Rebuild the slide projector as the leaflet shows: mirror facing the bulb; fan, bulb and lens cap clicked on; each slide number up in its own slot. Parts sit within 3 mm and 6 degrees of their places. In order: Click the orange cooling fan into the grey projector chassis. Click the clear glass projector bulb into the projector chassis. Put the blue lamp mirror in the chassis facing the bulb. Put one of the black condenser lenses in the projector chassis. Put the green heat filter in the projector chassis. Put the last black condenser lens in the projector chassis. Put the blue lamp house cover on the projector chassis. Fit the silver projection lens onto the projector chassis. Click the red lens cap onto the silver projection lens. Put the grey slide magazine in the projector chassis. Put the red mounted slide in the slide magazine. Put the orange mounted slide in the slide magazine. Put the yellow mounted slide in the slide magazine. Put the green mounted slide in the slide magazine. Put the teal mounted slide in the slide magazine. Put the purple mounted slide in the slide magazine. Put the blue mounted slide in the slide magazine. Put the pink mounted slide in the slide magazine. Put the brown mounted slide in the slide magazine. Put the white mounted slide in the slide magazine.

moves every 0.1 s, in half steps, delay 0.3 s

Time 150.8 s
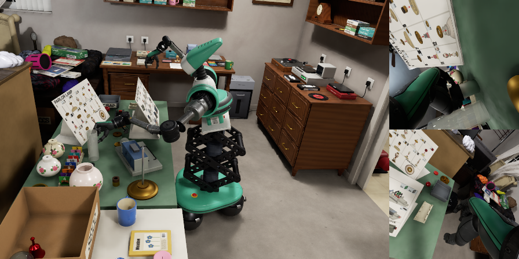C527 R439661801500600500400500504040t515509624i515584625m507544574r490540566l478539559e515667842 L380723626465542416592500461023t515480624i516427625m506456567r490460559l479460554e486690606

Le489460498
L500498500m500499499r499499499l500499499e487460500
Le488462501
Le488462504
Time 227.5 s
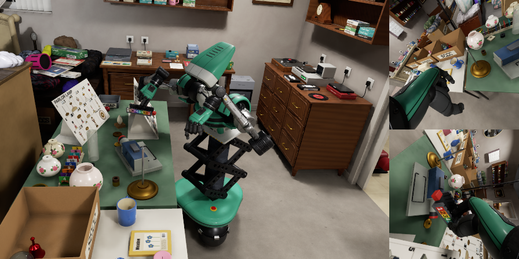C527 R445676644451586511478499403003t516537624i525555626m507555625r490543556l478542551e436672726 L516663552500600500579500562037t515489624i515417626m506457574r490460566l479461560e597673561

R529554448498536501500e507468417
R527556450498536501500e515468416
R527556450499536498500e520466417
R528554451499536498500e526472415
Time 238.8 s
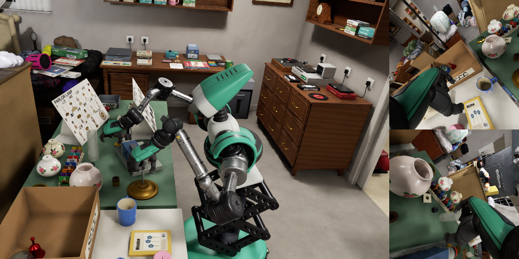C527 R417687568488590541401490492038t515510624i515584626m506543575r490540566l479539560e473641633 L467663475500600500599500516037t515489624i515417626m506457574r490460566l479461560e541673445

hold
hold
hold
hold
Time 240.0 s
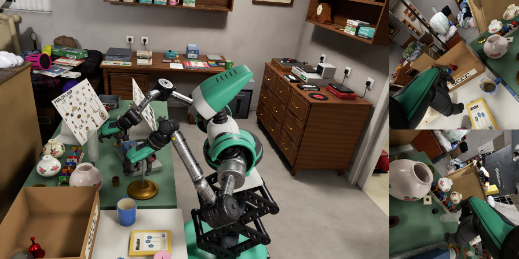C527 R417687564488590541401490493038t515510624i515584626m506543575r490540566l479539560e473641627 L464663470500600500599500515037t515489624i515417626m506457574r490460566l479461560e539673438

hold
hold
hold
hold
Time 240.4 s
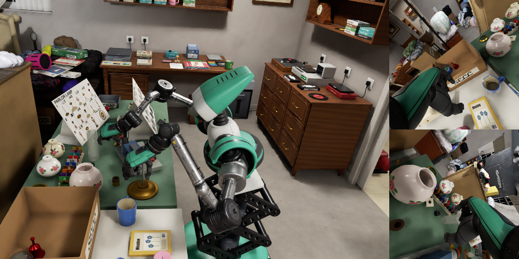C527 R417687562488590541401490493038t515510624i515584626m506543575r490540566l479539560e473641625 L465663469500600500599500515037t515489624i515417626m506457574r490460566l479461560e539673436

hold
hold
hold
hold
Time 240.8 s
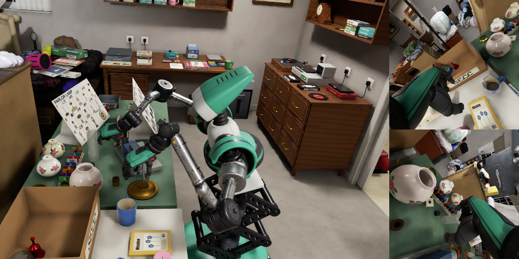C527 R417687561488590541401490493038t515510624i515584626m506543575r490540566l479539560e473641625 L465663468500600500599500515037t515489624i515417626m506457574r490460566l479461560e539673436

R485508506
R465518516497498500500
R439532528493498500500
R421540535491498502500
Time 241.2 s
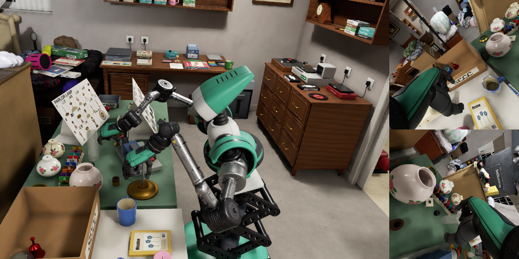C527 R417687562488590541401490493038t515510624i515584626m506543575r490540566l479539560e473641625 L465663468500600500599500515037t515489624i515417626m506457574r490460566l479461560e539673436

R412544539491496502500e492530513
R410544537491496502500
R410544540491496502500
R410546540491496502500
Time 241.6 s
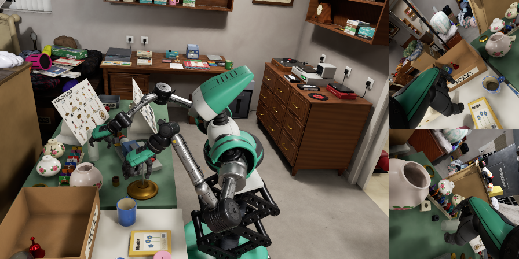C527 R403695567488592537401490492039t515510624i516584626m506543575r490540566l479539560e472646628 L465663469500600500599500515037t515489624i515417626m506457574r490460566l479461560e539673436

R407546540491496502500
R410546537492496503500
R418542534492496503500
R427536530492496503500
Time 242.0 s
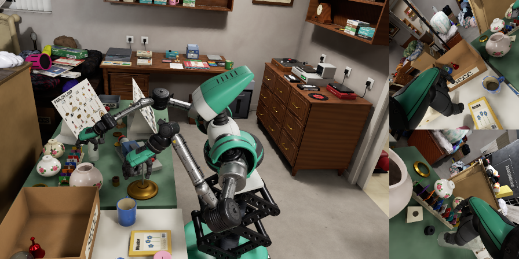C527 R383704575487594531401490490039t515510624i516584626m506543575r490540566l479539560e470654628 L465663469500600500599500515037t515489624i515417626m506457574r490460566l479461560e539673436

R445526524492498503500
R464516515
R482506506
hold
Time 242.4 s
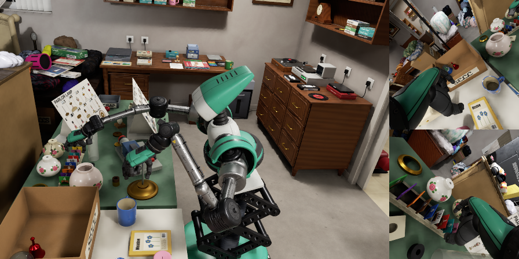C527 R365713583486596526401489489039t515510624i516584626m506543575r490540566l479539560e468664620 L464663468500600500599500515037t515489624i515417626m506457574r490460566l479461560e539673436

hold
hold
hold
hold
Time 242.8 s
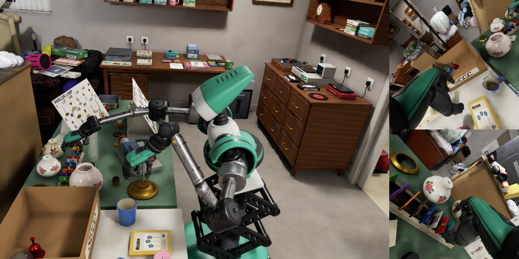C527 R363714583485596525401488489039t515510624i516584626m506543575r490540566l479539560e468666618 L465663468500600500599500515037t515489624i515417626m506457574r490460566l479461560e539673436

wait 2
R499510506498498501500
R497522510496498501500e500504510
R499532508
R500534503
R501530502
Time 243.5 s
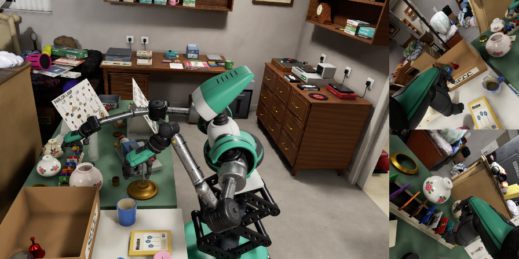C527 R363716584484596524402487488039t515510624i516584626m506543575r490540566l479539560e468666619 L465663468500600500599500515037t515489624i515417626m506457574r490460566l479461560e539673436

R500520500
R501508502
hold
R500500500
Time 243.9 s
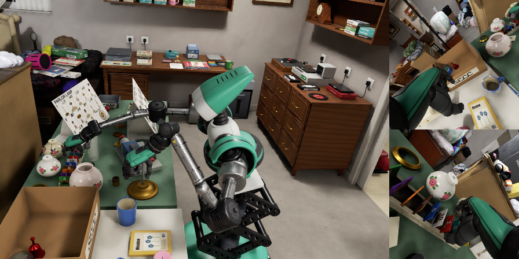C527 R363722585485596523402487488039t515510624i516584626m506543575r490540566l479539560e468669618 L465663468500600500599500515037t515489624i515417626m506457574r490460566l479461560e539673436

Rt500502500i500498500
R500500500t500505500i500495500
hold
Rt500504500i500495500
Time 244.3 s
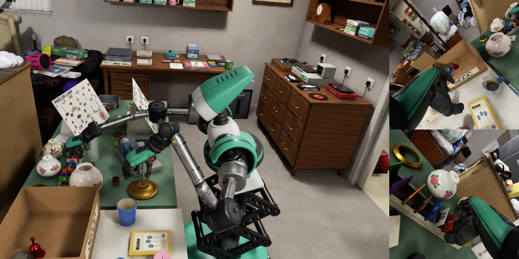C527 R362723585484596523402487488039t515510624i516584626m506543575r490540566l479539560e468669618 L465663469500600500599500515037t515489624i515417626m506457574r490460566l479461560e539673436

Rt500503500i500495500
Rt500503500i500495500
Rt500502500i500498500
Rt500507499i500494499m500500498r500500498l500500498
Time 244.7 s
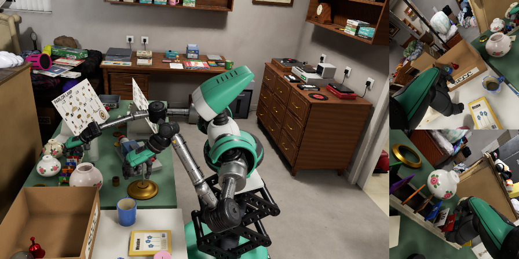C527 R362723585484596523402487488031t515515624i516579626m506543575r490540566l479539560e468669618 L465663469500600500599500515037t515489624i515417626m506457574r490460566l479461560e539673436

Rt501511498i501490498m500500497r500500497l500500497
Rt501511498m500500497r500500497
Rt501513498i501488498m500500497r500500497l501500497
Rm500500497r500500497
Rm500500497r500500497l501501498
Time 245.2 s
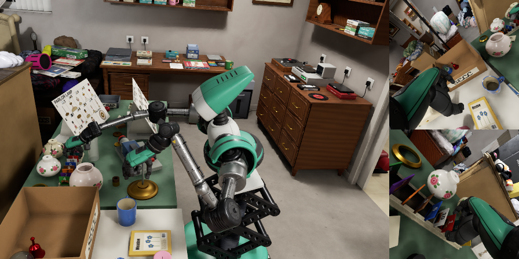C527 R362723585484596523402487488029t515516624i515576625m506544572r490540564l479539557e468669618 L465663469500600500599500515037t515489624i515417626m506457574r490460566l479461560e539673436

Rm500500497r500500497l500500498
hold
R500496500m500500497r500501497l500500498
R500478500
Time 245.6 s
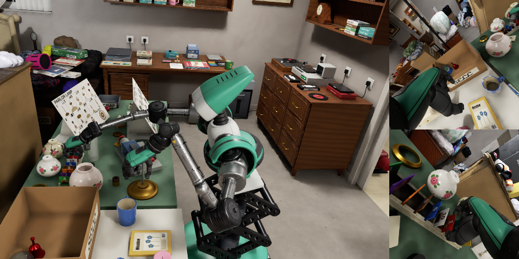C527 R362723585485596523402487488029t515516624i515576625m506544568r490540560l479540554e468669618 L465663469500600500599500515037t515489624i515417626m506457574r490460566l479461560e539673436

R502458499m500500497
R509442498500498500500t501512499m500501498r500501499l500501499
R519434496500496500500
R546434488500488503500e509454566
R570438480500480503500m500501499r499501499l500501499e519448586
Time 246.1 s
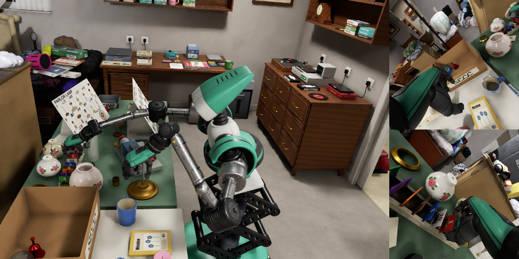C527 R363719584484596523402487488029t515516624i515576625m506544565r490541557l479540552e468667619 L464663468500600500599500515037t515489624i515417626m506457574r490460566l479461560e539673436

R586444475498474501500
R590446470498472501500
R592446469498468501500
R590448470498468501500
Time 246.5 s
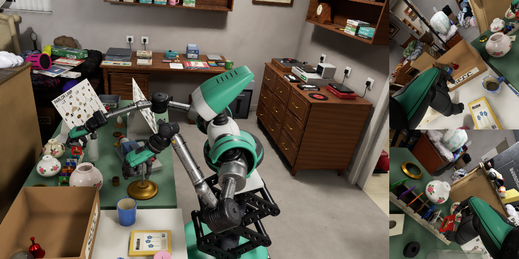C527 R371706582480596521403485480029t515516624i515576625m506545563r490542557l478541551e470658632 L464663468500600500599500515037t515489624i515417626m506457574r490460566l479461560e539673436

R584452472498472501500e525476544
R572458476497480500500
R554466482499488498500
R536482488
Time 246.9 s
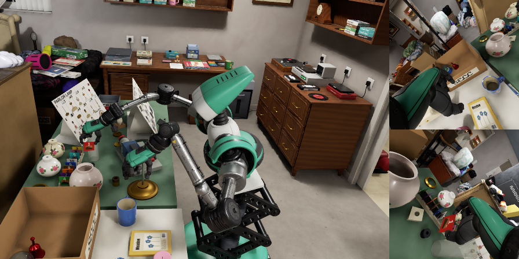C527 R390694575474595516410482459030t515516624i515576625m506545563r490542556l478541551e476653647 L465663468500600500599500515037t515489624i515417626m506457574r490460566l479461560e539673436

R517490492
hold
hold
R500500500
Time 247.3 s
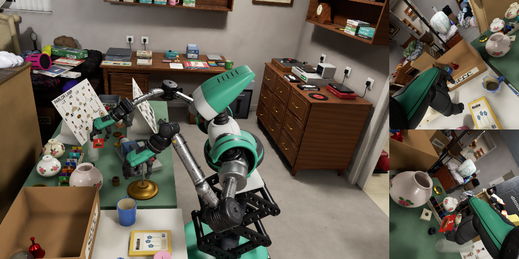C527 R402687572472595513415481450030t515516624i515576625m506545563r490542556l478541551e479649652 L465663469500600500599500515037t515489624i515417626m506457574r490460566l479461560e540673436

B499500499
B492499495
B478498487
B463497478
B451496470
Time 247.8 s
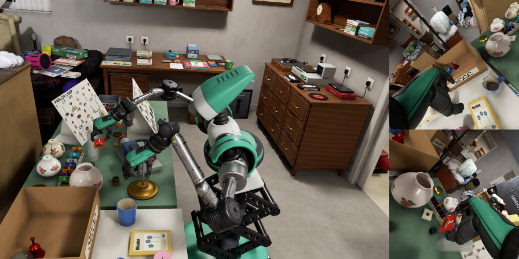C527 R403687572473595513415482451030t515516624i515576625m506545563r490542556l478541551e481649653 L464663469500600500599500515037t515489624i515417626m506457574r490460566l479461560e540673437

B445495466
B443495465
B447495467
B455496472
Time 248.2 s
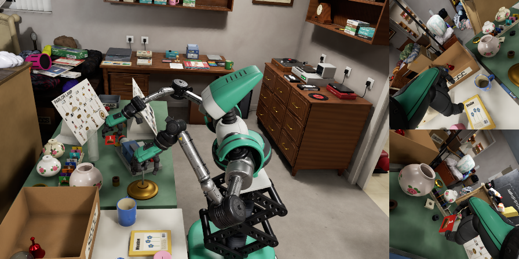C527 R421687587474595515411482457030t515516624i515576625m506545563r490542556l478541551e507649664 L475663480500600500600500507037t515489624i515417626m506457574r490460566l479461560e549673444

Rt500512498 B468497479
B483499489
hold
hold
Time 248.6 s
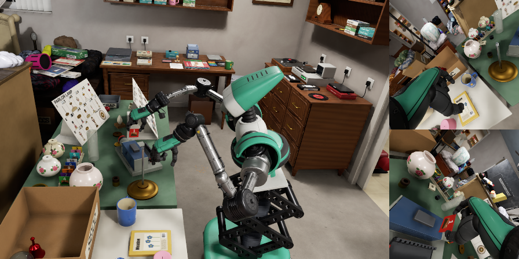C527 R444687605475595517408482465030t515516624i515576625m506545563r490542556l478541551e534649673 L489663494499600500600501499037t515489624i515417626m506457574r490460566l479461560e557673450

hold
hold
hold
hold
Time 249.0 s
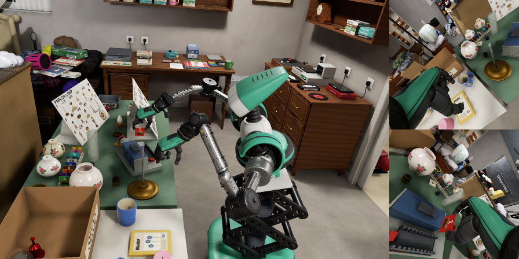C527 R446688607475595517408482466030t515516624i515576625m506545563r490542556l478541551e535649673 L489664495500600500600500497037t515489624i515417626m506457574r490460566l479461560e558673451

hold
hold
hold
hold
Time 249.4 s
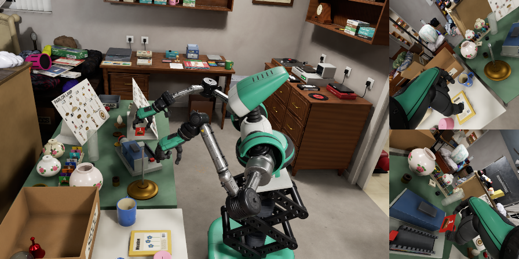C527 R447687607475595517408482466030t515516624i515576625m506545563r490542556l478541551e536649673 L490663495500600500600500497037t515489624i515417626m506457574r490460566l479461560e558673451

R514508495500498500500
R526522488500494500500
R543538480500488503500
R554546475500484503500
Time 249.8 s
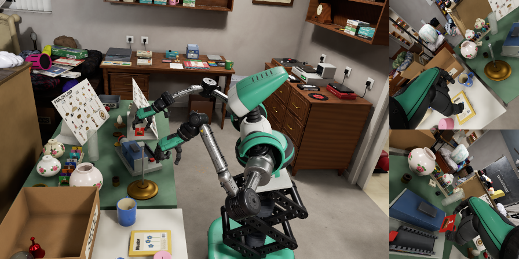C527 R447687607475595517408482466030t515516624i515576625m506545563r490542556l478541551e536650673 L489663495500600500600500497037t515489624i515417626m506457574r490460566l479461560e558673451

R555548474500484503500
R548544474498486501500
R534532479500488500500
R522520486500492500500e504504505
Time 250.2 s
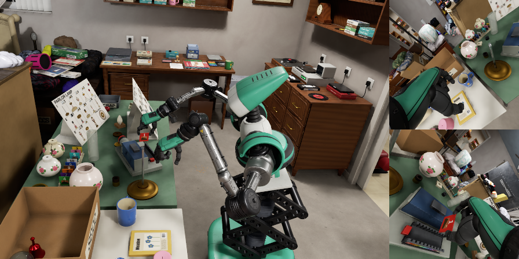C527 R456696602472595515411481458030t515516624i515576625m506545563r490542556l478541551e538654678 L489663495500600500600500497037t515489624i515417626m506457574r490460566l479461560e558673451

R510510493e502498503
R503502498500498500500
hold
hold
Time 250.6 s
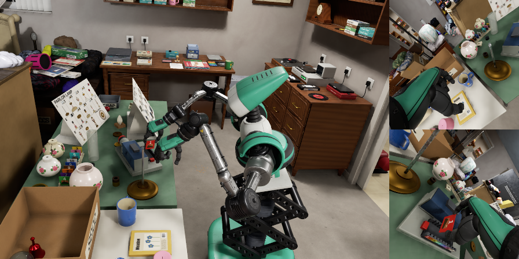C527 R462702598470595512415480452030t515516624i515576625m506545563r490542556l478541551e539655679 L489663495500600500600500497037t515489624i515417626m506457574r490460566l479461560e558673451

hold
hold
hold
hold
hold
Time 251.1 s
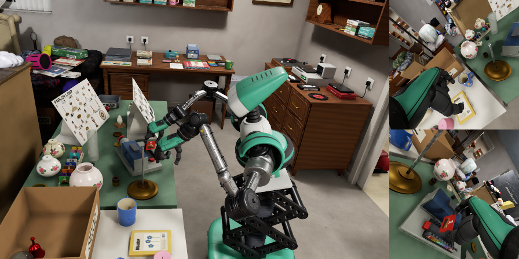C527 R462702598470595512415480451030t515516624i515576625m506545563r490542556l478541551e539655679 L489663495500600500600500497037t515489624i515417626m506457574r490460566l479461560e558673451

R504504502496500505500
R508508504494500509500
R506518505495498506500
R503526500
R500528500
R500522497
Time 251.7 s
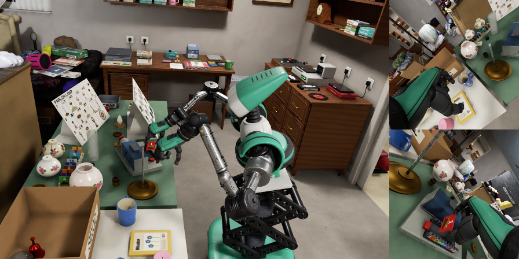C527 R463704599466594510416475451030t515516624i515576625m506545563r490542556l478541551e541657681 L489663495500600500600500497037t515489624i515417626m506457574r490460566l479461560e558673451

R500516500
R501514502
R502508503
R505506504
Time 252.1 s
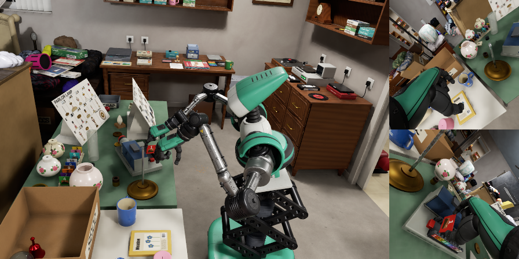C527 R463709599466594509417475451030t515516624i515576625m506545563r490542556l478541551e540660681 L489663495500600500600500497037t515489624i515417626m506457574r490460566l479461560e558673451

R503506500502500496500
R499510498505500494500
R494514495507500490500
R494520495508500487500e480488477
